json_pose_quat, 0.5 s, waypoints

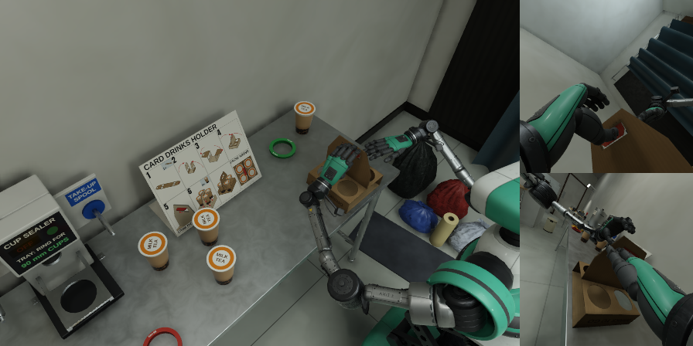R 544 -169 123, 11 51 -85, 34 79 52, 30, tips 56 104 74, 27 143 97, 5 153 102, -17 145 98, -40 123 85. L 592 -27 228, 9 -98 -16, 7 17 -98, 50, tips 15 -14 124, 21 -79 125, 4 -79 125, -12 -80 122, -27 -82 109. Base. Camera 134 850 1233, 47 -44 -76, -68 -74 1
{"right": {"position": [0.544, -0.169, 0.123], "rotation": [0.008, 0.182, 0.945, 0.272], "gripper": 0.030, "thumb": [0.056, 0.104, 0.074], "index": [0.027, 0.143, 0.097], "middle": [0.005, 0.153, 0.102], "ring": [-0.017, 0.145, 0.098], "little": [-0.040, 0.123, 0.085]}, "left": {"position": [0.592, -0.027, 0.228], "rotation": [0.056, -0.004, 0.763, -0.644], "gripper": 0.050, "thumb": [0.015, -0.014, 0.124], "index": [0.021, -0.079, 0.125], "middle": [0.004, -0.079, 0.125], "ring": [-0.012, -0.080, 0.122], "little": [-0.027, -0.082, 0.109]}, "base": [0.000, 0.000, 0.000]}

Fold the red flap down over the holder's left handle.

{"right": {"position": [0.555, -0.177, 0.120], "rotation": [0.043, 0.127, 0.957, 0.257], "index": [0.027, 0.143, 0.096], "middle": [0.004, 0.153, 0.102], "ring": [-0.017, 0.145, 0.097]}, "left": {"position": [0.576, -0.035, 0.188], "rotation": [0.000, 0.008, 0.690, -0.724], "index": [0.021, -0.079, 0.126], "ring": [-0.012, -0.079, 0.122], "little": [-0.027, -0.081, 0.109]}}
